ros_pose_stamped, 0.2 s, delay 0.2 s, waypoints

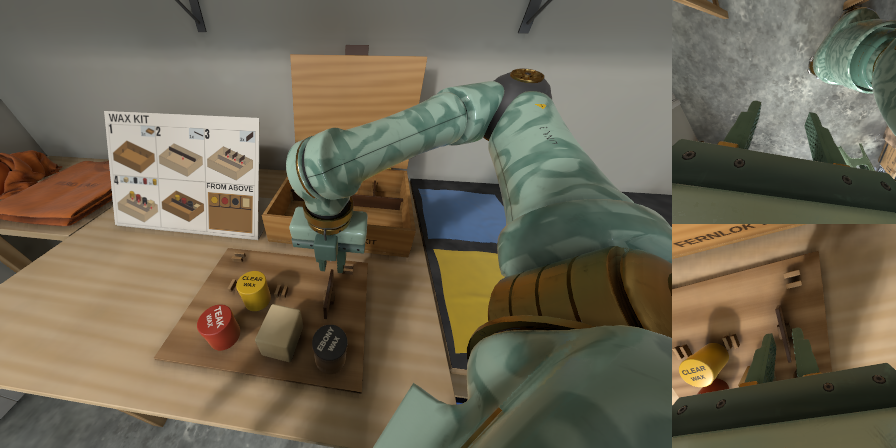R 396 -261 100, 7 -10 -99, -80 -59 0, 22. L 378 240 238, -1 0 -100, -94 -34 1, 54. Base. Head -46 40. Camera 192 -61 437, 53 -55 -64, -72 -70 0
right_pose: {position: {x: 0.3959, y: -0.2614, z: 0.0998}, orientation: {x: 0.891, y: -0.449, z: 0.056, w: 0.031}}
right_gripper: {position: 0.0217}
left_pose: {position: {x: 0.3781, y: 0.2398, z: 0.2378}, orientation: {x: 0.820, y: -0.572, z: -0.004, w: 0.000}}
left_gripper: {position: 0.0544}
base: {forward: 0.0000, left: 0.0000, turn_left: 0.000}
head: {pan: -0.802, tilt: 0.699}

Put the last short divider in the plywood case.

right_pose: {position: {x: 0.3845, y: -0.2416, z: 0.0845}, orientation: {x: 0.891, y: -0.449, z: 0.053, w: 0.028}}
left_pose: {position: {x: 0.3784, y: 0.2387, z: 0.2383}, orientation: {x: 0.821, y: -0.570, z: -0.004, w: -0.002}}
base: {forward: 0.0000, left: -0.0003, turn_left: 0.001}
head: {pan: -0.803, tilt: 0.702}
